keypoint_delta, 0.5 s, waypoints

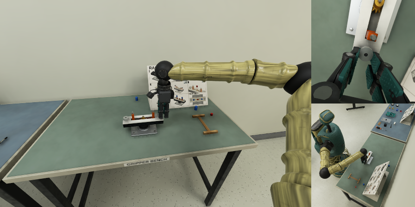R 40 396 538, 0 100 0, -10 0 100, 25. Head -14 32. Camera 487, 0 53 85, 100 0 0

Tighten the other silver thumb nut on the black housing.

R494500485451501503549501494
